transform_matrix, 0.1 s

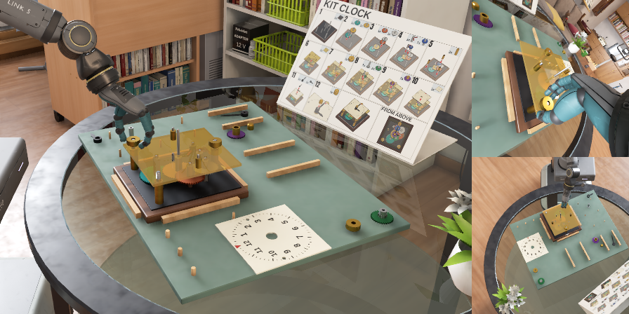R 451 -30 98, -1 0 -100, 89 -46 -1, 33, tips 12 17 104, 20 62 106, 6 62 105. Base. Camera 574 -1083 649, 7 87 -49, 100 -6 3
matrix: 0.460 0.888 -0.014 0.451 0.888 -0.460 -0.003 -0.030 -0.009 -0.011 -1.000 0.098; gripper: 0.033; thumb: 0.012 0.017 0.104; index: 0.020 0.062 0.106; middle: 0.006 0.062 0.105
base: 0.000 0.000 0.000

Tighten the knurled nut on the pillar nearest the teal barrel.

matrix: -0.055 0.999 -0.001 0.452 0.999 0.055 -0.001 -0.032 -0.001 -0.001 -1.000 0.101; thumb: 0.012 0.016 0.104
